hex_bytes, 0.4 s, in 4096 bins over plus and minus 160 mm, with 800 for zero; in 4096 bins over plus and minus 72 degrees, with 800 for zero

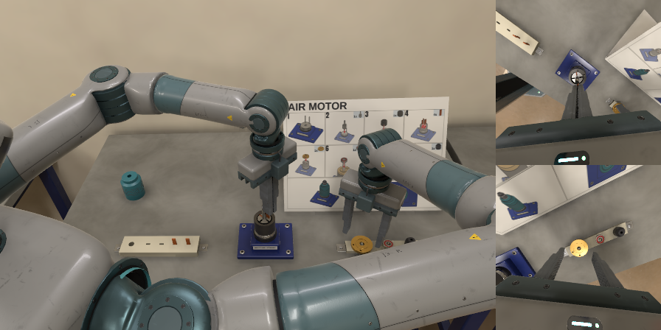R 231 744 599, 0 100 0, 82 0 -57, 70. L 12 659 618, 0 100 0, 74 0 68, 2. Base. Camera 1654, -4 65 76, 100 6 0

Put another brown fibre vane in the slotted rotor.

80080080080080080074D8027F981A800800800FFF800800800
